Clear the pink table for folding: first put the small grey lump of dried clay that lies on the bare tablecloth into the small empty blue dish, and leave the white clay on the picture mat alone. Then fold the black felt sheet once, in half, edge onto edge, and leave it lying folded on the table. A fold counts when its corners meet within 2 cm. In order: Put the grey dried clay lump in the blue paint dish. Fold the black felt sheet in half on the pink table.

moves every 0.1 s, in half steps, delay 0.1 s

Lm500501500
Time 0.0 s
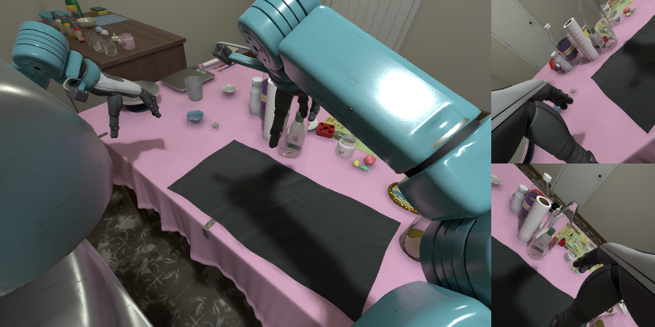C545 R523566345500600500564500577096t515488623i521606624m504606625e547539268 L433588376500600500436500423096t515512623i521394624m504394625e361582374

L506502513500502500500t500494501i500506501m500506500e498498499
L517506531500506500500t500489501i500511501m500512500e498496499
L532510553500510500500t500488501i500512501m500512500e499492502
L542514572500514500500t500487500i500512500m500512500e514498508
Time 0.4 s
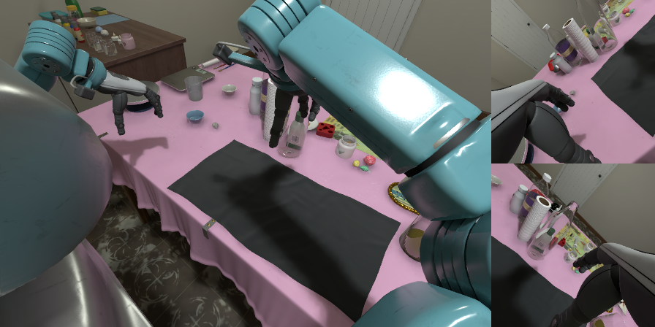C545 R523566345500600500564500577096t515488623i521606624m504606625e547539268 L437589382500600500433499426082t515502624i521405626m504404625e361581374

L547516582500516500500t500488500i500511500m500512500e529514514
L550518586501518498500t500488500i500511500m500512500
L550520586501518498500t500495500i500502500m500502500
L550522586503518499500t501481498i500510499m500505499
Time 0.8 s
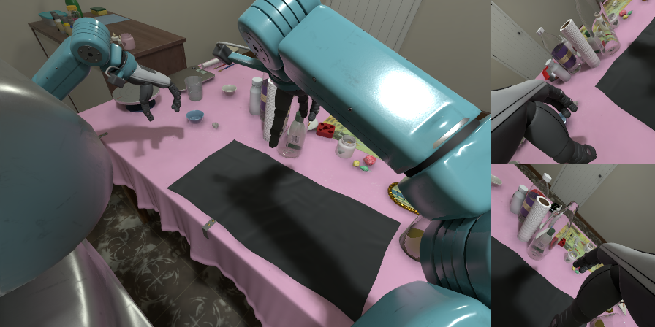C545 R523566345500600500564500577096t515488623i521606624m504606625e547539268 L447592399500600499424499435057t515489624i521417626m504417625e369585377

L551524584503520499500t500497500i500504500m500504500
L551524584503522499500t500490499i500508499m500506499
L549528583501524498500t499506500i500499500m500502500
L549530583501526498500
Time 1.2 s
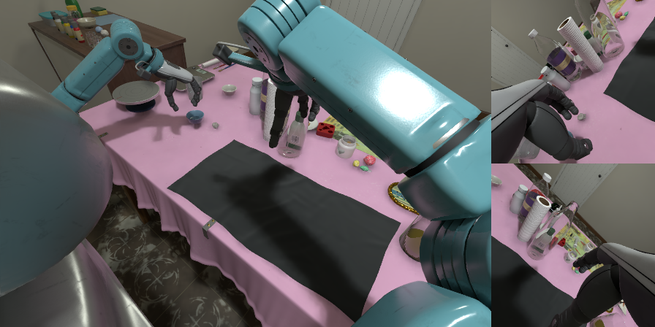C545 R523566345500600500564500577096t515488623i521606624m504606625e547539268 L457598417500600499415499447043t515480624i521424625m504421625e381588381

L548536581503528499500m500499501
L548540578503532499500
L541544569503534499500
L533546558501536498500t500500501
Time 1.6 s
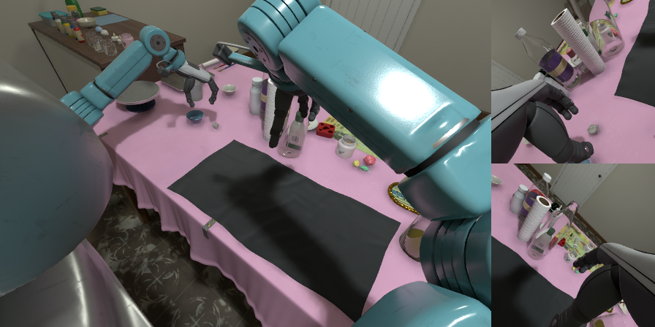C545 R523566345500600500564500577096t515488623i521606624m504606625e547539268 L467606433500600499405500467050t515486624i521421625m504420626e397587383

L526544540500532500500
L517536523503526499500
L507526511503520499500
L501520505503514499500
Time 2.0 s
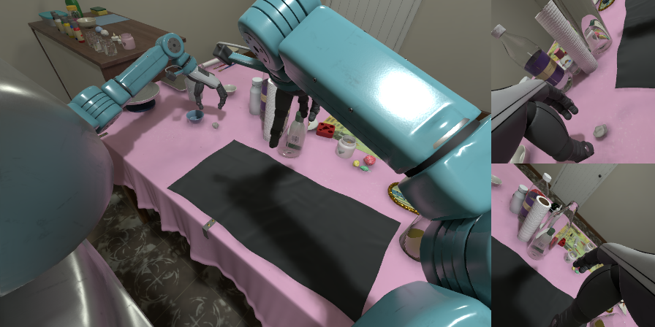C545 R523566345500600500564500577096t515488623i521606624m504606625e547539268 L471614439500600500401500487050t515486625i521421625m504420626e408583382

L502512501500508500500
L503506499500504500500
hold
hold
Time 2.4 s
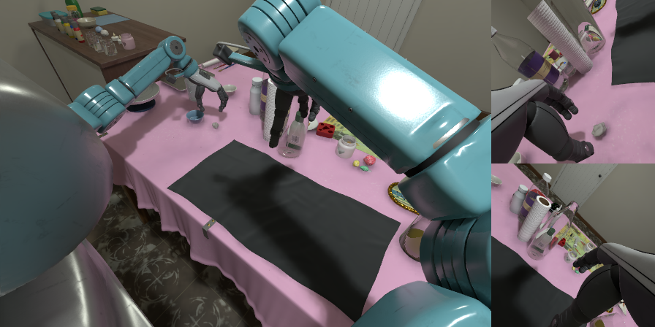C545 R523566345500600500564500577096t515488623i521606624m504606625e547539268 L471615439500600500400500491050t515486625i521421625m504420626e409583382

L500504500t500499500m500501500
L504522498i500501501m500502500
L510542494t501489498i500506499m500504499
L513562494t500498500i500502500m500502500
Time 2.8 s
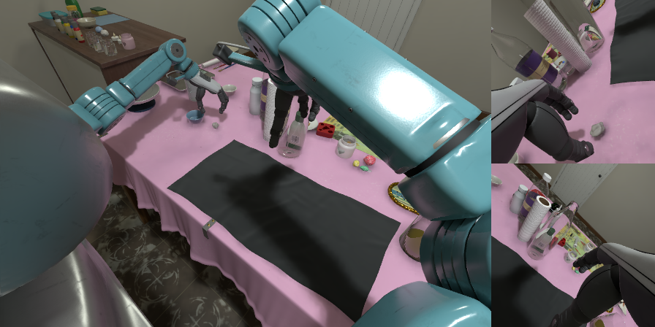C545 R523566345500600500564500577096t515488623i521606624m504606625e547539268 L472620439500600500400500491046t515483624i521423626m504422625e409586382

L511570493t500495499i500504499m500502499
L507556495t501483497i500512499m500507499
L504534498t500498500i500502500m500501500
L500514500t500504501i500498501m500500501
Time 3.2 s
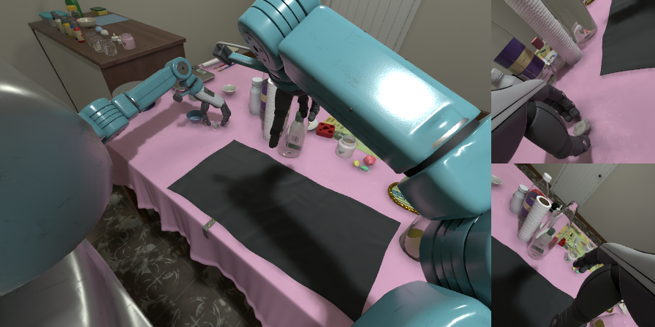C545 R523566345500600500564500577096t515488623i521606624m504606625e547539268 L474631437500600500400500491026t516471623i521432625m504427624e410591380

Li500494501
Lt500508501i500495501
Lt500507500i500496500
Lt499499500i500502500m500503500
Lt500496500i500505500m500505500
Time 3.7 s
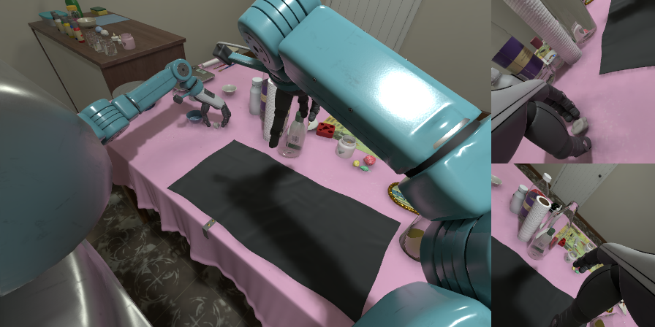C545 R523566345500600500564500577096t515488623i521606624m504606625e547539268 L474631438501600500400501491040t515480624i521426625m504425625e410591380

Li500505500m500505500
Lt500495500i500505500m500505500
Lt500496500i500505500m500505500
L500504500t500496500i500505500m500505500
